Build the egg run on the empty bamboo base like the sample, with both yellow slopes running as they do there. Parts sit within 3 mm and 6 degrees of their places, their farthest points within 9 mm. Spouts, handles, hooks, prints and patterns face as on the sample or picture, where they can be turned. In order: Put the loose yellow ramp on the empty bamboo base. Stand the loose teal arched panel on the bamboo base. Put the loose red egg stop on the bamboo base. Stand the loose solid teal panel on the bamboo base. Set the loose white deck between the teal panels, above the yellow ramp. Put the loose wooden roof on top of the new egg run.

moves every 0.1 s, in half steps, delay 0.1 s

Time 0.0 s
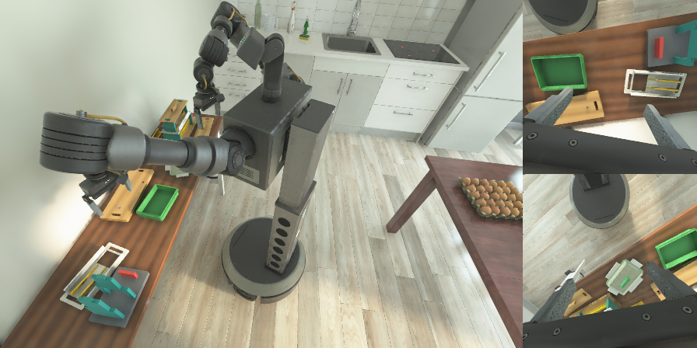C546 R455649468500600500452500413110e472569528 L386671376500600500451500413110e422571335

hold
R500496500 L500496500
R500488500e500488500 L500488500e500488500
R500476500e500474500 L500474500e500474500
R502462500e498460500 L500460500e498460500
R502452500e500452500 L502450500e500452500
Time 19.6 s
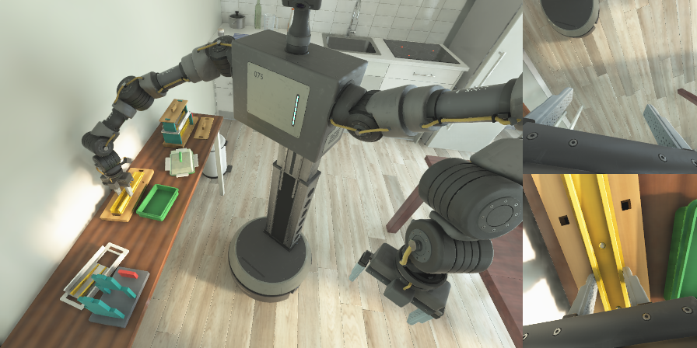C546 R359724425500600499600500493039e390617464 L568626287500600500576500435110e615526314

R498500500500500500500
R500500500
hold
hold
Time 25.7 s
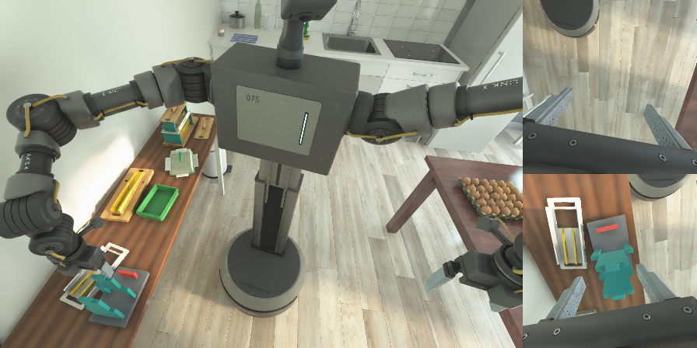C546 R392680318500600501599501486080e376587373 L610626288500600500595500468110e644525332

hold
hold
R502498500
hold
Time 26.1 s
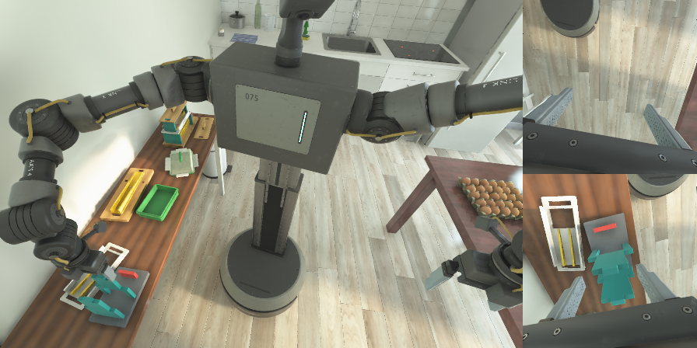C546 R392683318500600500599500486080e377590371 L609625288500600500595500468110e644525331

hold
R500516502
R500536504
R500558504
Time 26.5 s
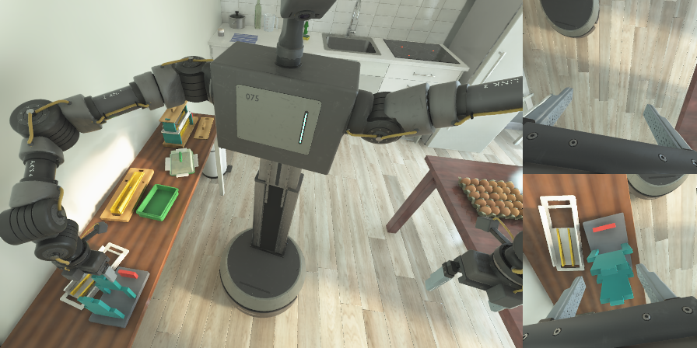C546 R392684318500600500599500486080e377590371 L610626288500600500595500468110e644525331

R500566502
R500558500
R500542500
R500520500498502500500
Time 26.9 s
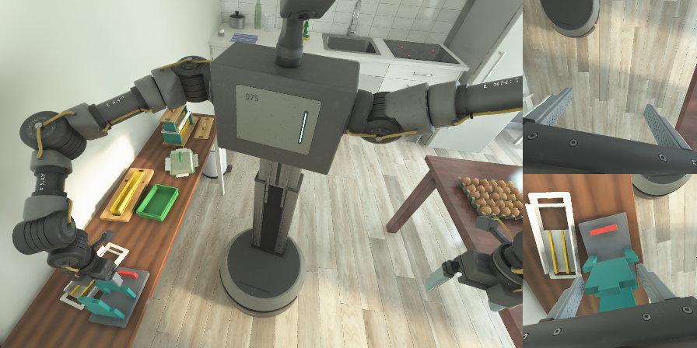C546 R392696318500600501599500486080e379597370 L610626288500600500595500468110e644525331

hold
hold
R500498500500500500460
R500500500500500500460
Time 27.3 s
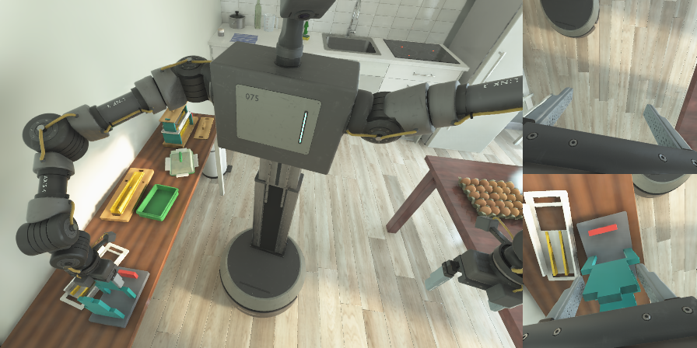C546 R392697319500600500599500485080e380598370 L610626288500600500595500468110e644525331

R500500498500500500460
R500502500500500500460
R500500500500500500490
R500500500500500500490
R500500500500500500490
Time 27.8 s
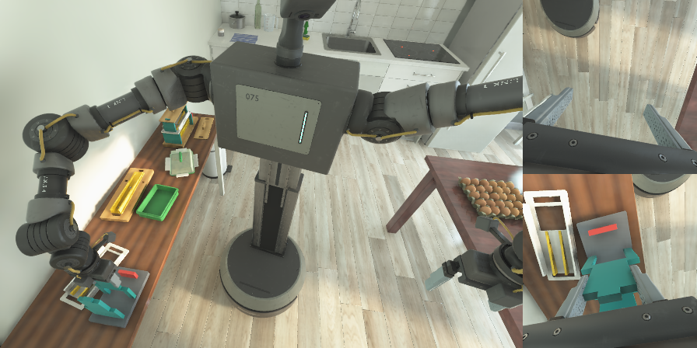C546 R392697318500600500599500485063e380599370 L610626288500600500595500468110e644525331

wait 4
R500478500
R500452502
R497424508e480452514
R496416518e478448520
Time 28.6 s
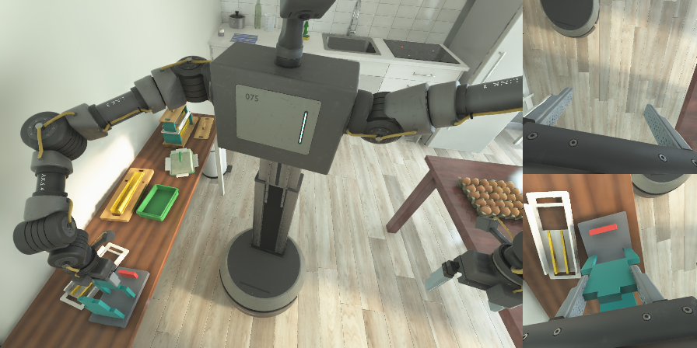C546 R392694318500600500599500485063e379597371 L609626288500600500595500468110e644525331

R493426527e477456528
R495444528e481468526
R496472522
hold
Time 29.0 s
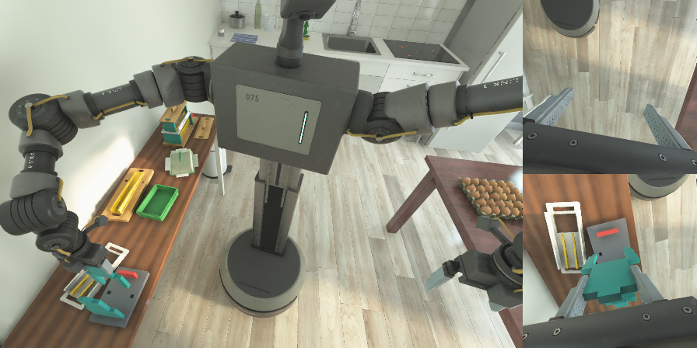C546 R391680322500600500599500485063e375588376 L610625288500600500595500468110e644525331

hold
hold
hold
R498486516e493484511
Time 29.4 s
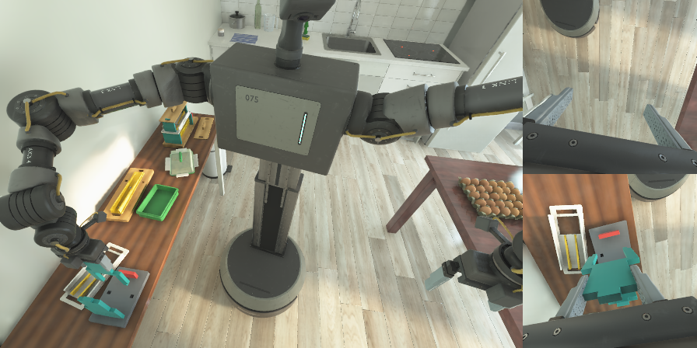C546 R391679323500600500599500485063e374587377 L609626288500600500595500468110e644526331

R492474537e483470528
R484458573500498500500e469460567
R477454602e462456592 Le500498500
R472458628e461464621
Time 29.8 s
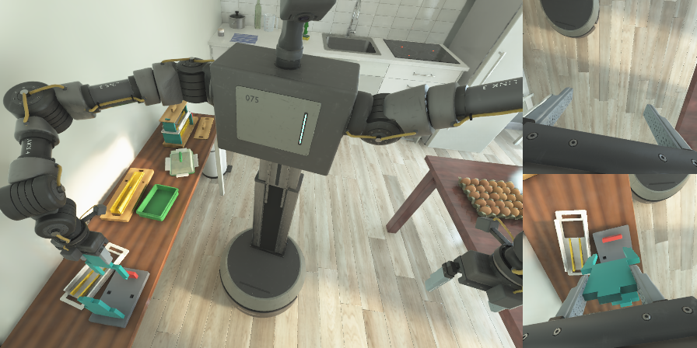C546 R390675329500600500599500485063e371583382 L610626288500600500595500468110e644526331

R467472639e465480635
R467488643502498498500e470498646
R465502641502496498500e482508645
R463512641
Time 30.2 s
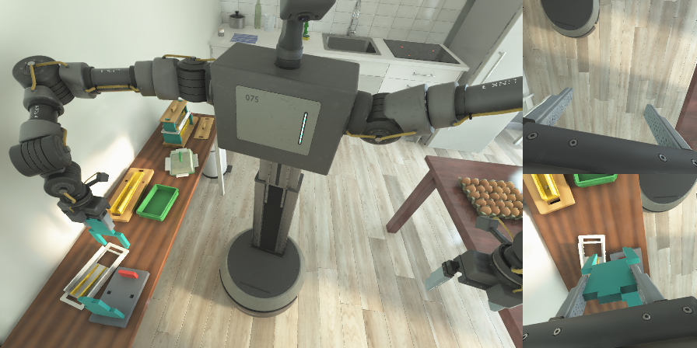C546 R384669354500600500599500486063e364578407 L610626288500600500595500468110e644526331

R461516641500496500500
R463518641
R463518641
R463514641502498500500
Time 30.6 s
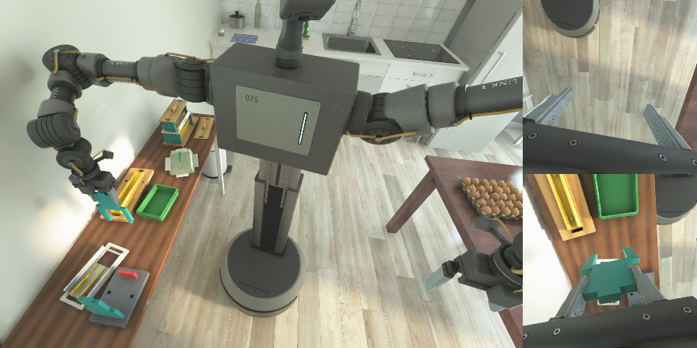C546 R377672381501600500599499489063e365582436 L609626288500600500595500468110e644526331

R463512639
R465506639500496500500e558486631 Le498500500
R465500641e565468624
R462496645500498502500
